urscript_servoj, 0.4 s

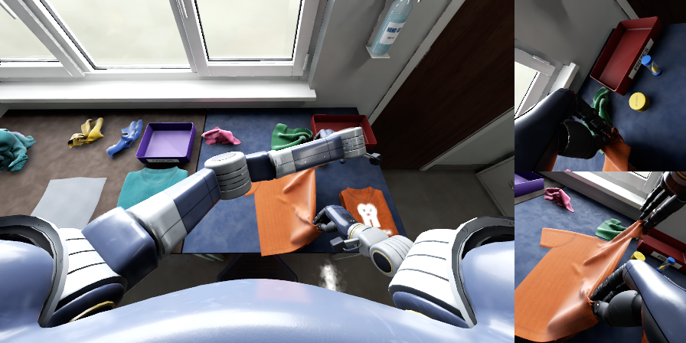R joints -44 -66 28 131 31 -30 21, 245 -202 169, -2 30 -95, 100 6 0, 0, tips 14 46 123, 23 55 127, 4 42 123, -12 47 122, -28 49 109. L joints -37 63 -57 43 12 -74 51, 497 -245 213, 8 18 -98, -93 38 0, 0, tips 13 -40 124, 22 -51 126, 7 -52 126, -12 -47 122, -28 -49 109. Torso joints 692. Base. Head 0 60. Camera 99 -3 776, 50 0 -87, 0 -100 0
servoj([-0.7608, -1.1526, 0.4877, 2.2935, 0.5415, -0.5233, 0.3723]) # right
rq_move(255) # right
set_thumb([0.014, 0.046, 0.123]) # right
set_index([0.023, 0.055, 0.127]) # right
set_middle([0.004, 0.042, 0.123]) # right
set_ring([-0.012, 0.047, 0.122]) # right
set_little([-0.028, 0.049, 0.109]) # right
servoj([-0.6465, 1.1002, -0.9891, 0.7472, 0.2150, -1.2942, 0.8852]) # left
rq_move(255) # left
set_thumb([0.013, -0.040, 0.124]) # left
set_index([0.022, -0.051, 0.126]) # left
set_middle([0.007, -0.052, 0.126]) # left
set_ring([-0.012, -0.047, 0.122]) # left
set_little([-0.028, -0.049, 0.109]) # left
set_torso([0.692])
set_base([0.000, 0.000, 0.0000])
set_head([0.0011, 1.0505])

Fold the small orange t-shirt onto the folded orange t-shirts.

servoj([-0.7613, -1.1537, 0.4881, 2.2938, 0.5428, -0.5224, 0.3723]) # right
set_thumb([0.021, 0.084, 0.098]) # right
set_index([0.019, 0.027, 0.113]) # right
set_middle([0.005, 0.035, 0.118]) # right
set_little([-0.028, 0.050, 0.109]) # right
servoj([-0.6628, 1.0810, -0.9195, 0.7466, 0.1597, -1.2990, 0.8599]) # left
set_thumb([0.021, -0.084, 0.097]) # left
set_index([0.018, -0.025, 0.112]) # left
set_middle([0.005, -0.038, 0.118]) # left
set_little([-0.028, -0.050, 0.109]) # left
set_base([0.000, 0.000, -0.0001])
